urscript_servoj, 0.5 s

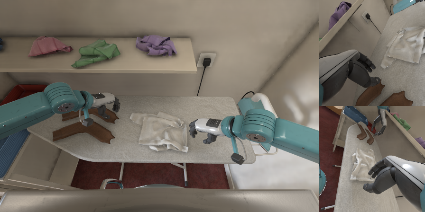R joints 28 59 -59 132 43 -53 14, 315 -156 1012, 0 0 -100, 60 80 0, 31, tips 15 24 125, 21 70 126, 4 70 125. L joints 41 57 -62 115 47 -51 22, 424 202 1019, 0 0 -100, -81 58 0, 28, tips 15 -25 124, 21 -69 125, 4 -68 125. Torso joints 480. Base. Head 0 54. Camera 97 0 1527, 58 0 -81, 0 -100 0
servoj([0.4835, 1.0382, -1.0217, 2.2991, 0.7470, -0.9190, 0.2363]) # right
rq_move(172) # right
set_thumb([0.015, 0.024, 0.125]) # right
set_index([0.021, 0.070, 0.126]) # right
set_middle([0.004, 0.070, 0.125]) # right
servoj([0.7221, 0.9942, -1.0796, 2.0116, 0.8249, -0.8972, 0.3846]) # left
rq_move(180) # left
set_thumb([0.015, -0.025, 0.124]) # left
set_index([0.021, -0.069, 0.125]) # left
set_middle([0.004, -0.068, 0.125]) # left
set_torso([0.480])
set_base([0.000, 0.000, 0.0000])
set_head([-0.0010, 0.9497])

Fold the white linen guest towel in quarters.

servoj([0.4836, 1.0385, -1.0216, 2.2983, 0.7481, -0.9179, 0.2354]) # right
rq_move(173) # right
set_thumb([0.015, 0.023, 0.125]) # right
servoj([0.6398, 0.7812, -1.0487, 1.9186, 0.4682, -1.0744, 0.7705]) # left
